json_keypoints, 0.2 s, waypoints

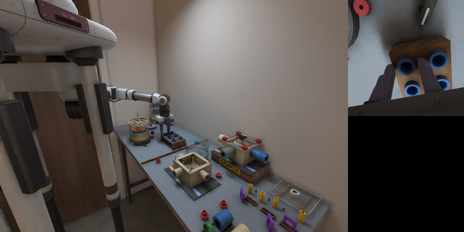R 584 -292 67, 0 0 -100, 65 -76 0, 39. Base. Camera -359 -486 491, 94 13 -31, 13 -99 -2
{"arm": {"points": [583.5, -292.1, 187.0, 564.4, -269.4, 67.0, 602.7, -314.1, 66.9]}, "base": [0.0, 0.0, 0.000]}

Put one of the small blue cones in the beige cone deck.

{"arm": {"points": [582.9, -291.5, 186.8, 568.5, -274.4, 66.7, 598.6, -308.9, 66.9]}, "base": [0.3, 0.2, 0.000]}
